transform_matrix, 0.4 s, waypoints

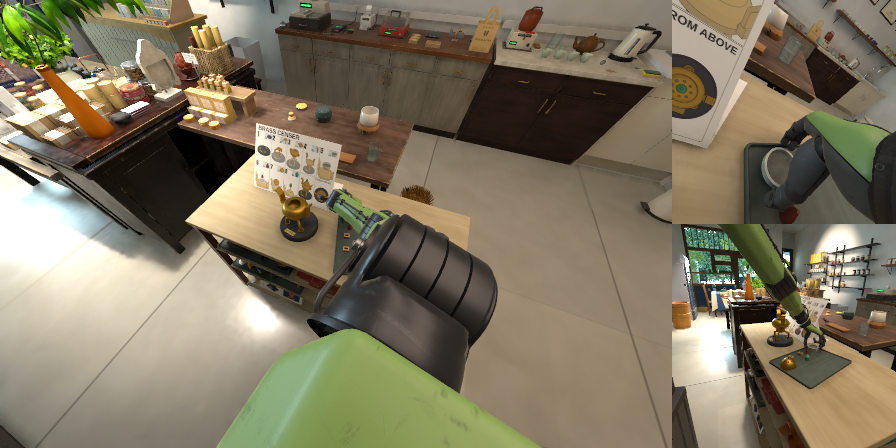R 369 -622 32, 0 0 -100, -12 -99 0, 71, tips 15 4 124, 24 90 126, 7 90 125, -10 40 66. Base. Head -58 54. Camera 89 -62 819, 31 -50 -81, -85 -53 0
matrix: 0.993 -0.117 0.001 0.369 -0.117 -0.993 -0.001 -0.622 0.002 0.001 -1.000 0.032; gripper: 0.071; thumb: 0.015 0.004 0.124; index: 0.024 0.090 0.126; middle: 0.007 0.090 0.125; ring: -0.010 0.040 0.066
base: 0.000 0.000 0.000
head: -1.012 0.942

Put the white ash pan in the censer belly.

matrix: 0.992 -0.123 0.002 0.369 -0.122 -0.992 -0.012 -0.622 0.004 0.012 -1.000 0.032; gripper: 0.057; thumb: 0.015 0.012 0.124; index: 0.024 0.083 0.126; middle: 0.007 0.081 0.125
base: 0.000 0.000 -0.001
head: -1.009 0.942
